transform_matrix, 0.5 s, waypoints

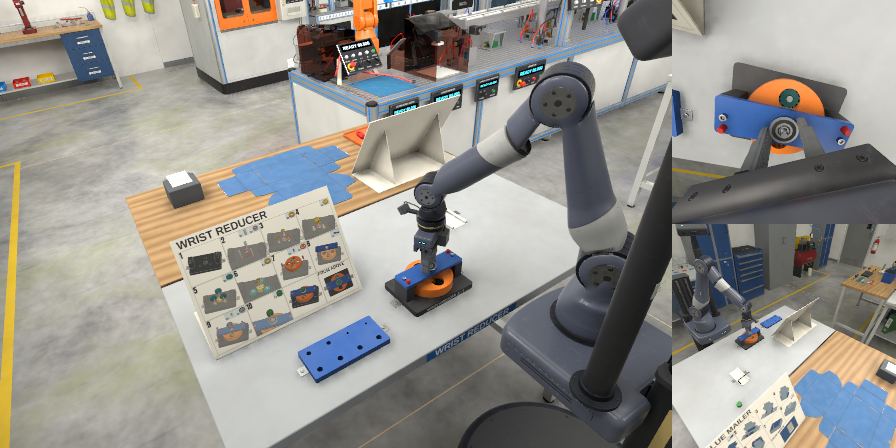R 391 192 85, 0 -1 -100, 52 -86 1, 39. Base. Camera -298 797 834, 74 -37 -56, -49 -87 -8
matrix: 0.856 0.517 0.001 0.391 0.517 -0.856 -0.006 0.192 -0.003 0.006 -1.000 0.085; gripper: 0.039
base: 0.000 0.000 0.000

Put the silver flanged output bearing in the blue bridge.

matrix: 0.856 0.517 0.000 0.391 0.517 -0.856 -0.005 0.192 -0.002 0.005 -1.000 0.083; gripper: 0.054
